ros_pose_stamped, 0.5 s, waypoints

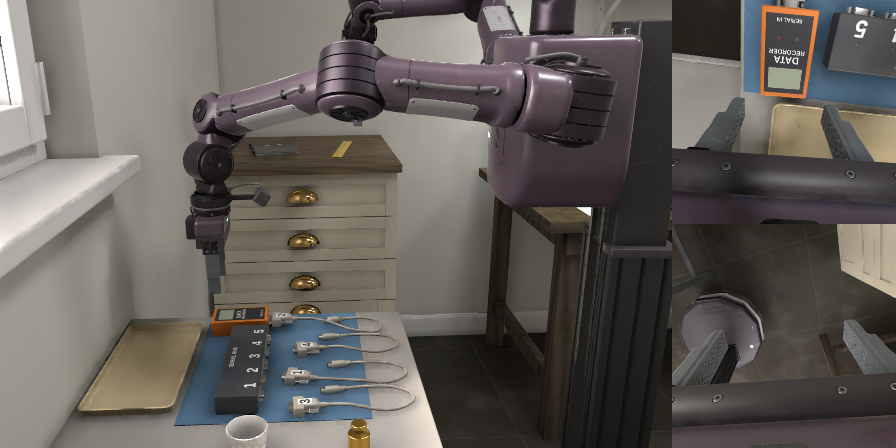R 401 -469 308, 1 2 -100, -3 -100 -2, 110. L 623 113 103, 0 0 -100, -17 99 0, 72. Base. Camera 315 1088 505, 9 -95 -29, -100 -9 -1
right_pose: {position: {x: 0.4013, y: -0.4690, z: 0.3081}, orientation: {x: -1.000, y: 0.017, z: -0.004, w: 0.009}}
right_gripper: {position: 0.1100}
left_pose: {position: {x: 0.6227, y: 0.1126, z: 0.1026}, orientation: {x: 0.084, y: -0.996, z: 0.000, w: 0.000}}
left_gripper: {position: 0.0720}
base: {forward: 0.0000, left: 0.0000, turn_left: 0.000}

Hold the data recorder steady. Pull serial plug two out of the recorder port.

right_pose: {position: {x: 0.3900, y: -0.4953, z: 0.2580}, orientation: {x: -0.990, y: 0.118, z: -0.025, w: 0.072}}
left_pose: {position: {x: 0.6227, y: 0.1124, z: 0.1026}, orientation: {x: 0.084, y: -0.996, z: 0.000, w: 0.000}}
base: {forward: -0.0001, left: 0.0000, turn_left: 0.000}
